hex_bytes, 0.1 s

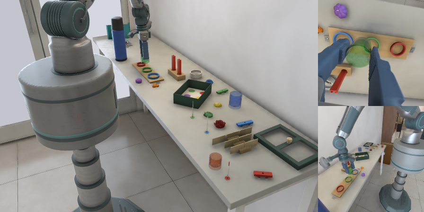R -109 571 1558, 1 100 0, -26 0 97, 47. Base. Camera 685, -2 51 86, 100 4 0

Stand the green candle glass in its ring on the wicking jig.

7E586C84E80A80576E8B5800800800
